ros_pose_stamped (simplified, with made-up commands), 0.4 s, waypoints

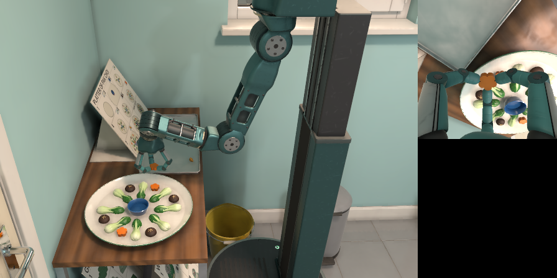R 454 -27 63, -1 -1 -100, -20 98 -1, 27, tips 0 -23 136, 21 12 136, -15 9 136. Base. Camera 300 1148 935, -3 -84 -54, -100 3 1
pose: {position: {x: 0.4538, y: -0.0267, z: 0.0631}, orientation: {x: 0.101, y: -0.995, z: 0.003, w: 0.004}}
gripper: {position: 0.0268}
thumb: {thumb_x: 0.0000, thumb_y: -0.0233, thumb_z: 0.1362}
index: {index_x: 0.0208, index_y: 0.0120, index_z: 0.1360}
middle: {middle_x: -0.0154, middle_y: 0.0089, middle_z: 0.1359}
base: {forward: 0.0000, left: 0.0000, turn_left: 0.000}

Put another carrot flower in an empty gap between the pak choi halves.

pose: {position: {x: 0.5742, y: 0.0623, z: 0.0580}, orientation: {x: 0.169, y: -0.986, z: -0.002, w: 0.001}}
gripper: {position: 0.0234}
thumb: {thumb_x: 0.0000, thumb_y: -0.0219, thumb_z: 0.1358}
index: {index_x: 0.0179, index_y: 0.0121, index_z: 0.1360}
middle: {middle_x: -0.0153, middle_y: 0.0084, middle_z: 0.1350}
